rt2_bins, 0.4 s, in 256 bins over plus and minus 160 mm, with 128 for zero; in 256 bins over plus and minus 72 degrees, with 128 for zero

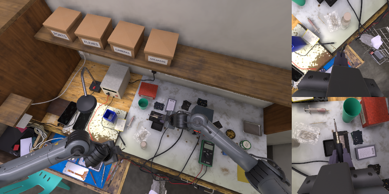R 436 -136 897, 32 29 -90, 90 -39 19, 20. L 270 132 978, 7 -23 -97, -98 -22 -2, 2. Base. Head -6 66. Camera 219 -6 1748, 41 -4 -91, -10 -99 0

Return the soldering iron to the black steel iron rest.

0 143 128 119 128 128 128 255 131 143 134 126 129 158 255 128 128 128 128 128
